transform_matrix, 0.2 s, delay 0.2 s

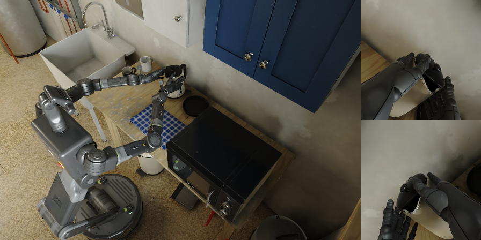R 747 38 1029, 47 86 -18, 86 -50 -14, 49, tips 68 87 87, 34 146 93, 5 156 99, -24 148 93, -50 124 82. L 739 35 1032, 45 -87 -19, -87 -48 13, 49, tips 69 -87 86, 34 -146 93, 5 -157 97, -17 -145 97, -49 -124 82. Camera -131 -910 2261, 44 42 -80, 68 -73 0
right matrix: 0.207 0.856 0.474 0.747 0.090 -0.499 0.862 0.038 0.974 -0.135 -0.181 1.029; gripper: 0.049; thumb: 0.068 0.087 0.087; index: 0.034 0.146 0.093; middle: 0.005 0.156 0.099; ring: -0.024 0.148 0.093; little: -0.050 0.124 0.082
left matrix: 0.203 -0.869 0.452 0.739 -0.106 -0.478 -0.872 0.035 0.973 0.129 -0.189 1.032; gripper: 0.049; thumb: 0.069 -0.087 0.086; index: 0.034 -0.146 0.093; middle: 0.005 -0.157 0.097; ring: -0.017 -0.145 0.097; little: -0.049 -0.124 0.082

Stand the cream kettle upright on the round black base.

right matrix: 0.202 0.883 0.425 0.744 0.084 -0.448 0.890 0.051 0.976 -0.144 -0.164 1.025; gripper: 0.048; thumb: 0.069 0.087 0.087; index: 0.034 0.147 0.092; middle: 0.006 0.158 0.097; ring: -0.023 0.148 0.093; little: -0.050 0.124 0.081
left matrix: 0.201 -0.900 0.387 0.735 -0.101 -0.412 -0.905 0.019 0.974 0.143 -0.174 1.026; middle: 0.005 -0.157 0.098; ring: -0.020 -0.143 0.099; little: -0.050 -0.124 0.082
